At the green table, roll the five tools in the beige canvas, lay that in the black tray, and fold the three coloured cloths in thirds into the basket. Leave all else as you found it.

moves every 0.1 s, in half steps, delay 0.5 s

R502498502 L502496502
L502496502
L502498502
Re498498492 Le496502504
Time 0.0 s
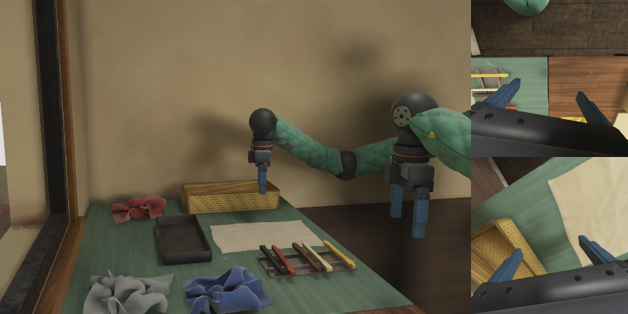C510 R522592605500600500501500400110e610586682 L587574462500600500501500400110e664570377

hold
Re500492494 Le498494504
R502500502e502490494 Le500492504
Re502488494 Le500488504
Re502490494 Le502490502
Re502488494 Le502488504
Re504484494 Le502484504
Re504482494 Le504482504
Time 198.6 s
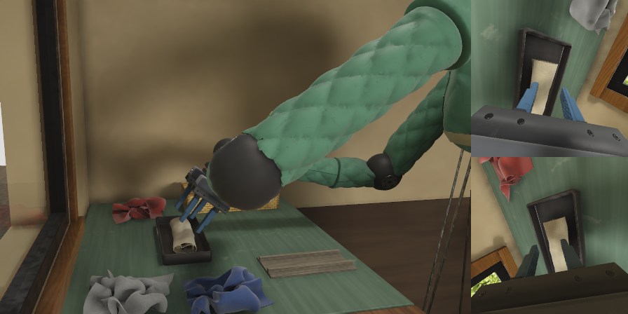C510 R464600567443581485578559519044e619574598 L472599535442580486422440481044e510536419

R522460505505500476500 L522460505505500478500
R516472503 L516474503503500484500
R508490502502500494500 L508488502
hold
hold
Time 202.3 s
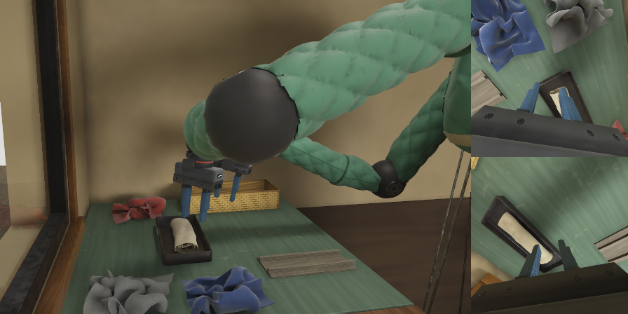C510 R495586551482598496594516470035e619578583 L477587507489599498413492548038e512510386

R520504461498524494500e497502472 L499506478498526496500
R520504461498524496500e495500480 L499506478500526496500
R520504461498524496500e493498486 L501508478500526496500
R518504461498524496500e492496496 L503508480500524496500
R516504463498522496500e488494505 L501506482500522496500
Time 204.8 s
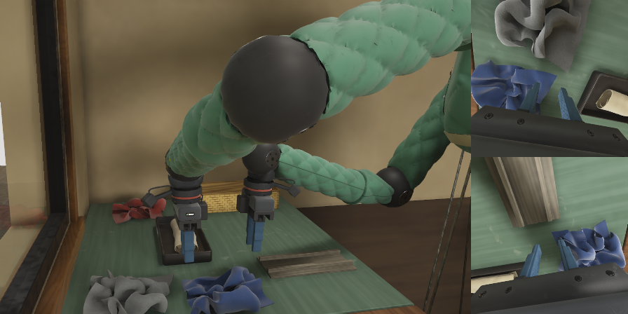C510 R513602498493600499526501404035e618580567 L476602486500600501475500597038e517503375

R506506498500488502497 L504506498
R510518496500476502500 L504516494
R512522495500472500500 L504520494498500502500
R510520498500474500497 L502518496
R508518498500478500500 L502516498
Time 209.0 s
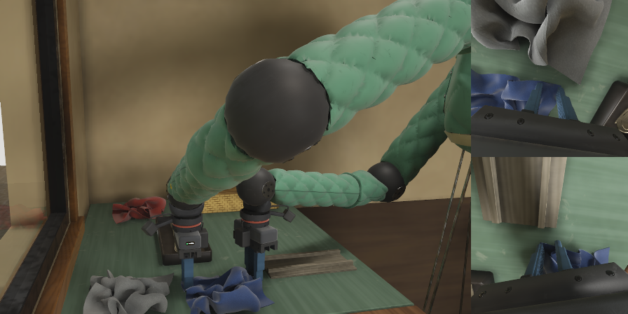C510 R514617492500600499556499417018e613576570 L476617484500600500476500597025e518509377

R504502502500500502496 L504502500500500500496
hold
R502502502500500500497 L504502502500500500496
hold
R502502502500500500503 L504502500500500500497
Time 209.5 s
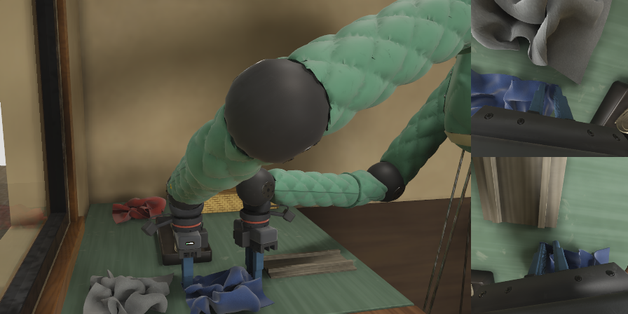C510 R514617492500600500556500417015e612576570 L476617484500600500476500597018e518509377

hold
R502502502502500500497 L504502502500500500497
R502502502502500500497
R504502502500502500505 L504504502500500500505
hold
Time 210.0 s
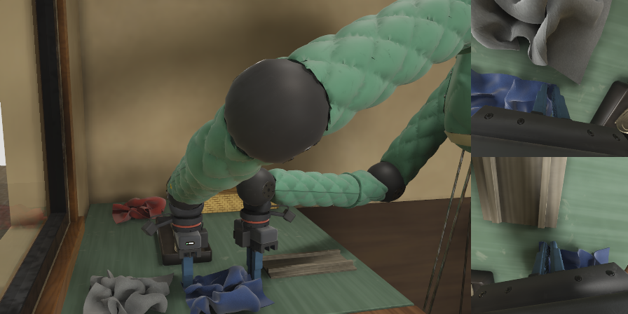C510 R514617492500600499556499417006e613576571 L476617484500600500476500597006e518509377

R502502502500500500497 L504502500500500500497
L504502500500500500497
hold
R504502502502500500506
hold
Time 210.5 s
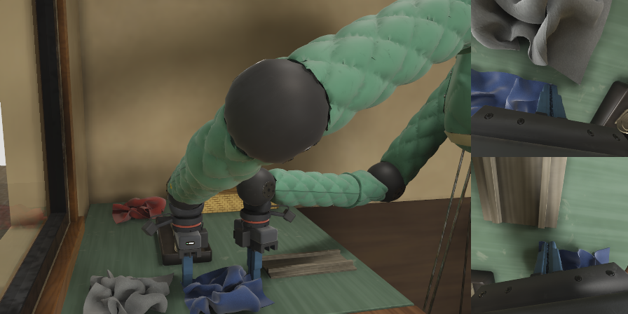C510 R514617492499600499556500417002e613576571 L476617484500600499476501597005e518509378

L504502502500500500506
R502504502500500500500
hold
R504502502
hold
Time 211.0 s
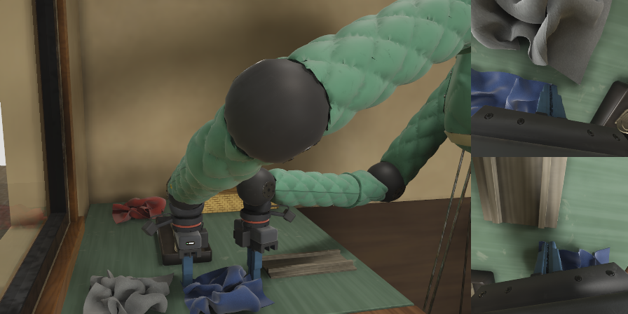C510 R514617492499600500556500417002e613576571 L476617484500600499476500597002e518509377

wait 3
R504494502 L504494500
R504486502500500502500 L504486500502502500500
R504478502500500504500 L502478502
R506472502498500506500 L502472502
R508470502 L504470502
R508470502498500504500 L504468502
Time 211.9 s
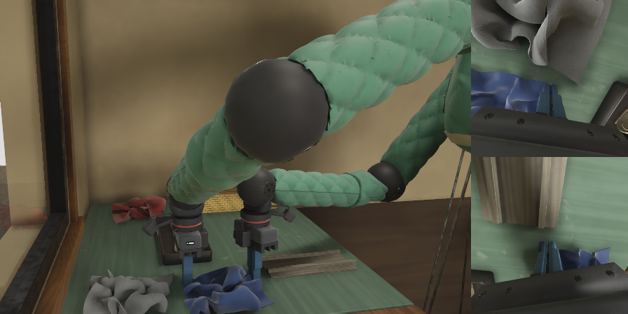C510 R514616492500600500556500417002e613576571 L476617484500600499476501597002e518509377

R508468502500502506500 L504466502
R510466504500502506500 L502466500
R512464505498502506500 L502464502
R514462507498502506500 L502460504
R516460507498502508500 L502458504
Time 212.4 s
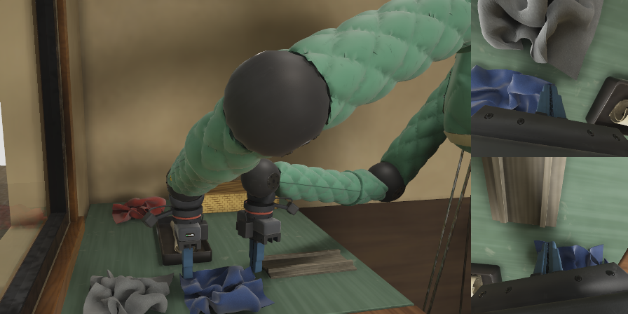C510 R515610493496600499556501417002e614577573 L476610484500600500476500597002e518506376

R518454509498502508500 L504454504
R521454511496502508500 L504454506
R523452511496504508500 L504452506
R525450511496504510500 L502450506
R527448513498504510500 L504448508
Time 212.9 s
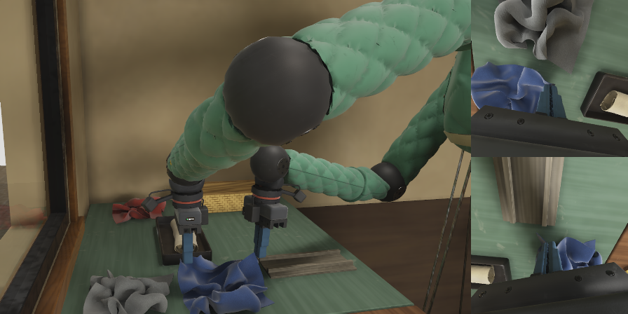C510 R517601494490599498554504416002e616578576 L476601485500600500476500597002e518502374

R529446515496504510500 L504446508
R527448513496504508500 L504446506
R518468507498504506500 L504464504
R508488502500502502500
R502498500
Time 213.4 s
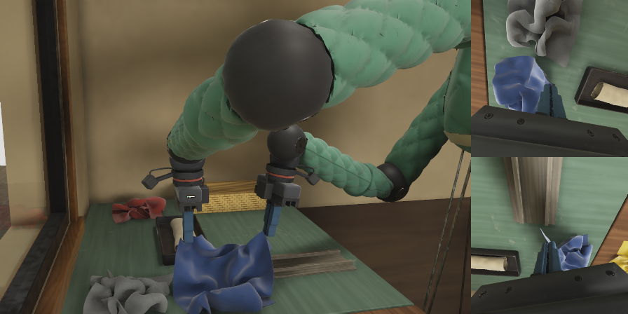C510 R523589497481598495551506414002e620579580 L476589486500600500476500597002e518498372

hold
L502498502
hold
hold
hold
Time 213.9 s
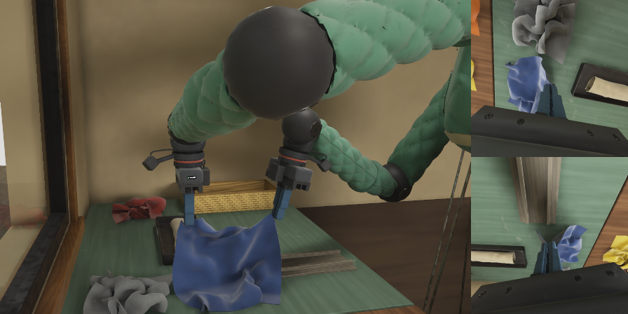C510 R526582499477597494549507413002e621580582 L477582487500600500476500597002e517496372

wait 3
R508476498498502504500 L506476496
R514456495496504506500 L510456492
R518448493496504508500 L512446491
R520452495498504508500 L514450493
R520452499498506508500 L514450495
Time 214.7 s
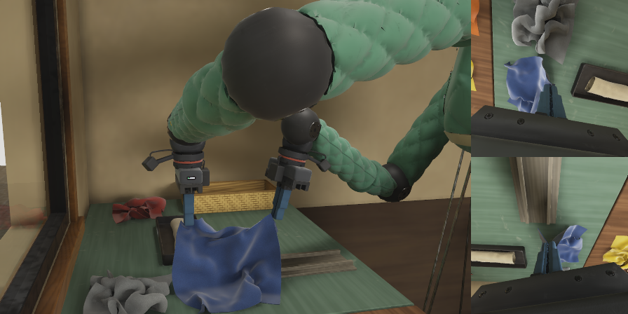C510 R526582499477597494549507413002e622580582 L477582487500600500476500597002e517496372

R520452501496506506500 L516452497
R520454501496504506500 L516454499
R522458503498504506500 L516456501
R524458505498504506500 L518458503
R526458507496504506500 L520458505
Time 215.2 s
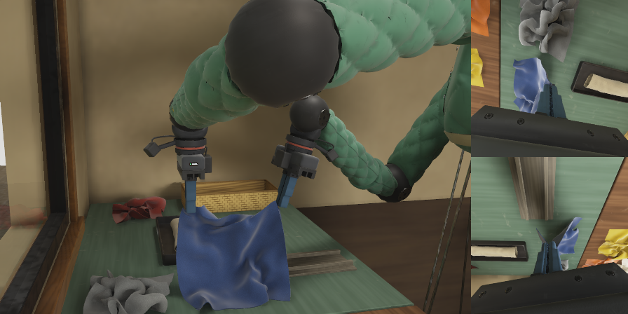C510 R529572497471596493546507411002e622580582 L479572485500600500476500597002e519491368

R526462509496504506500 L522460507
R531462511498504506500 L524460507
R533462511498504506500 L526462509
R535464510496504504500 L529464511
R537466514496504504500 L531464513
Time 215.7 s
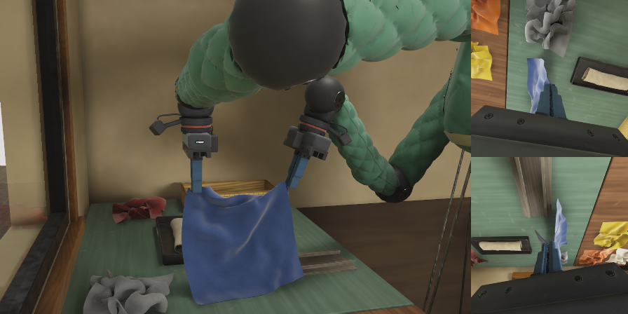C510 R535561498466594492542507409002e622580581 L482561485500600500476500597002e519487366

R537466516498502506500 L533464515e492494506
R537468516498502506490e501496518 L535468516
R537470516498504504500e493488532 L533470517
R527480513498502502500e491488528 L523480511
hold
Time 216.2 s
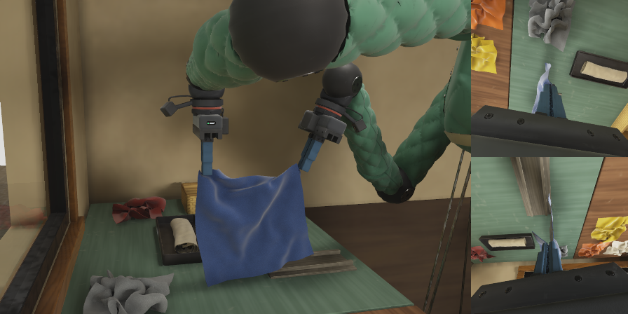C510 R542552501461591490538506408000e625581583 L489552488500600500476500597002e519486366

hold
hold
R504498500
hold
hold
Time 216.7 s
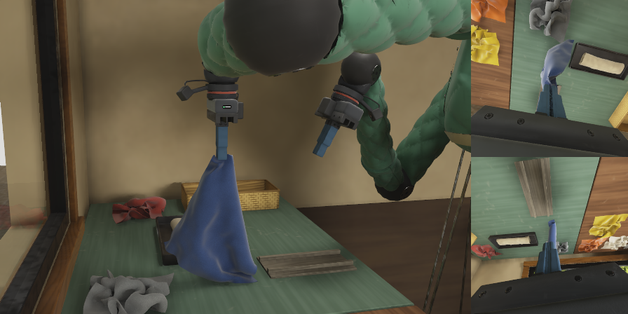C510 R550546505457590489536506407000e625580588 L495546491500600500476500597002e518485368

L504496502
hold
hold
hold
hold
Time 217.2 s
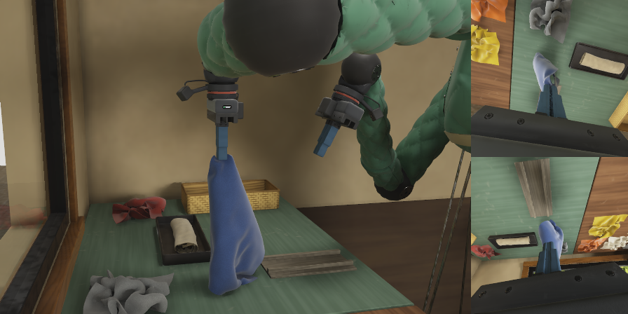C510 R550546505457590489536506407000e625580588 L495546491500600500476500597002e518485368

hold
hold
hold
hold
hold
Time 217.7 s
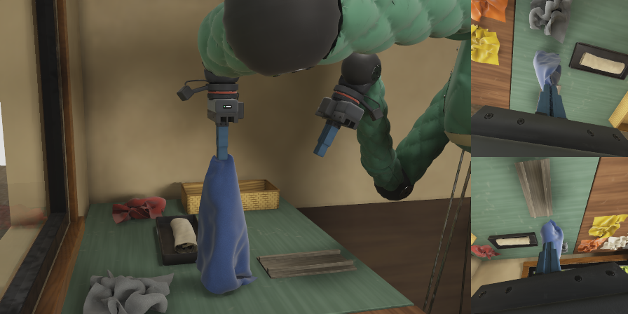C510 R550546505457590489536506407000e625580588 L495546491500600500476500597002e518485368

hold
hold
hold
hold
hold
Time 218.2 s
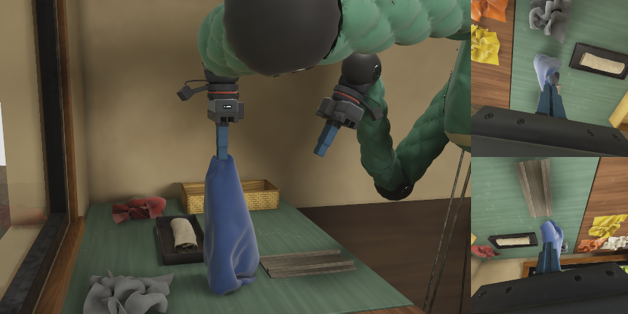C510 R550546505457590489536506407000e625580588 L495546491500600500476500597002e518485368

hold
hold
hold
hold
hold
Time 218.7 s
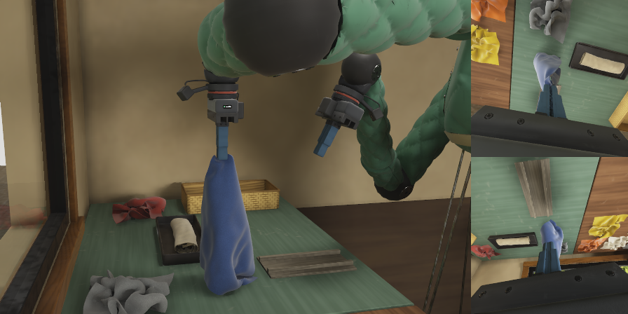C510 R550546505457590489536506407000e625580588 L495546491500600500476500597002e518485368

hold
hold
hold
hold
hold
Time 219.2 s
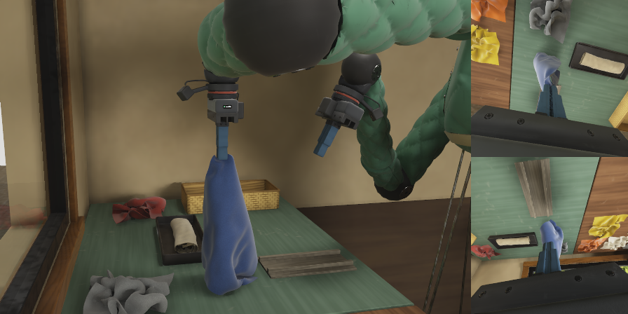C510 R550546505457590489536506407000e625580588 L495546491500600500476500597002e518485368

hold
hold
hold
hold
hold
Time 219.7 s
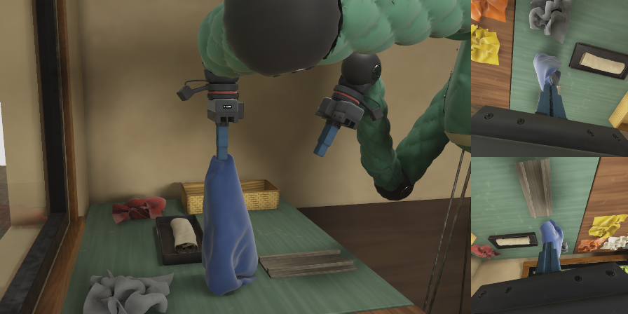C510 R550546505457590489536506407000e625580588 L495546491500600500476500597002e518485368

hold
hold
hold
hold
hold
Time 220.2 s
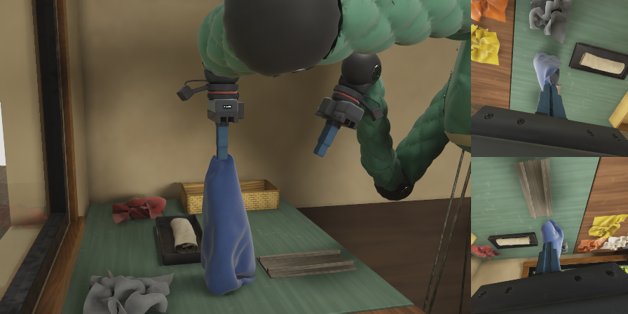C510 R550546505457590489536506407000e625580588 L495546491500600500476500597002e518485368

hold
hold
hold
hold
hold
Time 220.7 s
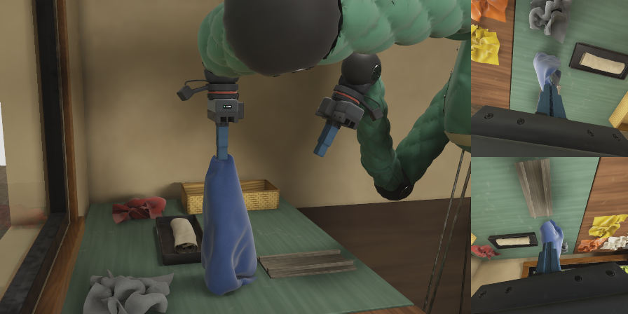C510 R550546505457590489536506407000e625580588 L495546491500600500476500597002e518485368

hold
hold
hold
hold
hold
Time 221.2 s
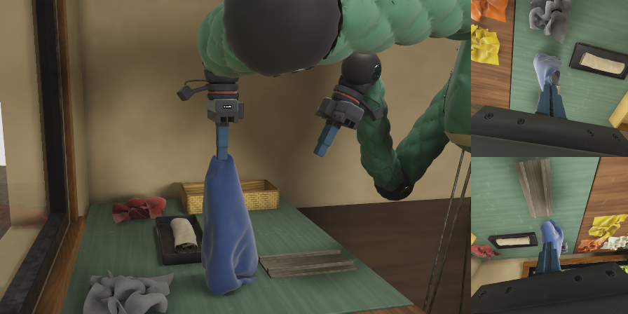C510 R550546505457590489536506407000e625580588 L495546491500600500476500597002e518485368

hold
hold
hold
hold
R509502526496494502514 L504482502500502500500
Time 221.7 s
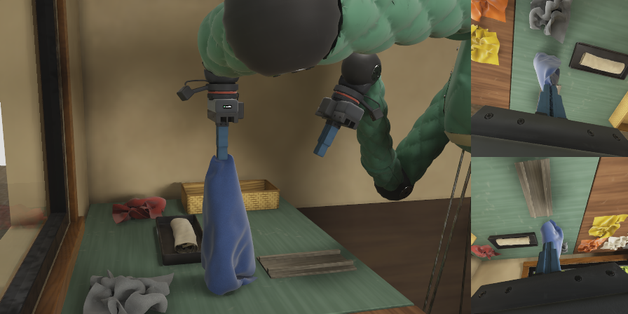C510 R550546505457590489536506407000e625580588 L495546491500600500476500597002e518485368

R514510551492486502521 L504470502500504500500
R517514565492482504500 L506462504500504500500
R515514563490482504508 L506464506500504500500
R511514560490482504500 L506466504500506500500
R507516558490482504508 L508468502498506500500
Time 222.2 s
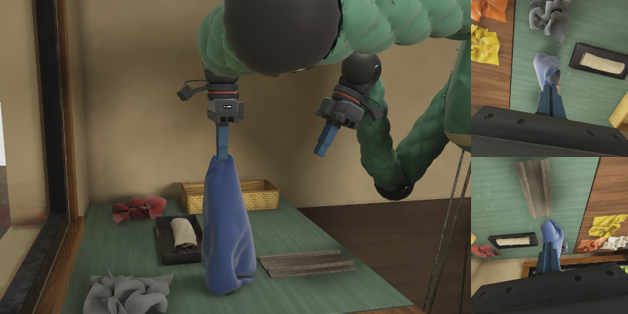C510 R550546505457590489537506407000e627581590 L495546491500600500476500597002e518485368

R504514554490484506500 L508470504500506500500
R504516554488484507505 L508472506500506500500
R502516554488482507500 L508474508500508500500
R500518552488482507503 L510476510500508500500
R496518550488482507500 L510478510500508500500
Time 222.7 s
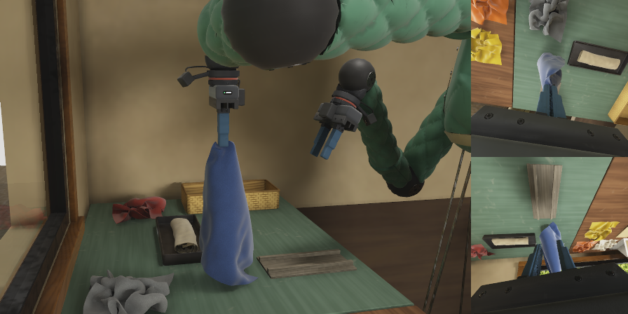C510 R553550521457587475551500414037e644581608 L496537492500600500481500598002e517483368

R494518548486484507500 L510480508500508500500
R488518547486484509500 L512482509500508500500
R486522549484482511500 L515482515500508500500
R482524551484482511500 L517484521500510500500
R478526553484482511503e535492520 L519484527500512500500
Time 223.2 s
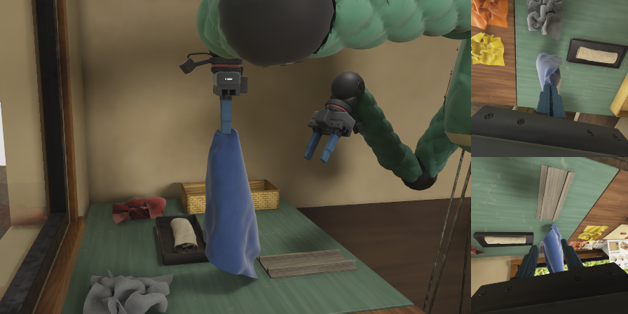C510 R552555535458581459564495423045e660579622 L497531493500600500487500599002e516483369

R472524553483482513500 L521486531500514500500
R472526551481482513504 L524486533500514500500
R470528547481484515500 L524486535500514500500
R468528545481484515500 L524486537500514500500
R470526539483486515500 L524488537500512500500
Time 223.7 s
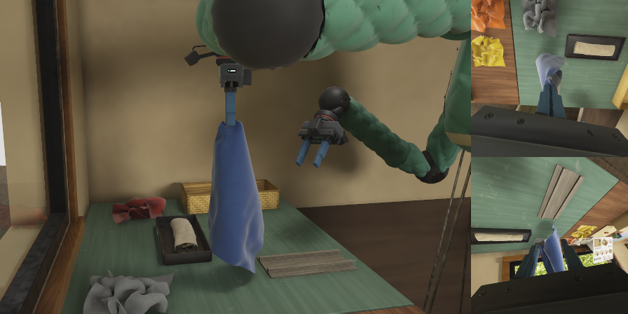C510 R548561547460571443576491435045e672576631 L500528497500600500495500600002e513485374

R470524537483486513500 L524490537500512500500
R471524529483486513500 L524490535500512502500
R471520523485488513500 L521492531500512502500
R475518515485490513500 L521494525500510500500
R478516507486492511500 L519494521500510500500
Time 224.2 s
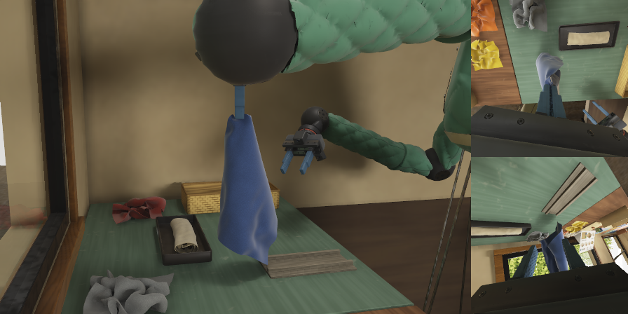C510 R539569560463556426586491450049e677575633 L505525506500600500507500600002e507489383

R482514501486492511500 L517496517500508500500
R484510497488492509500 L515496515500508500500
R484508497490494508500 L513498513500506500500
R484508497490494508500 L513496513500506500500
R486510495490494506500 L513496511500506500500e491500516
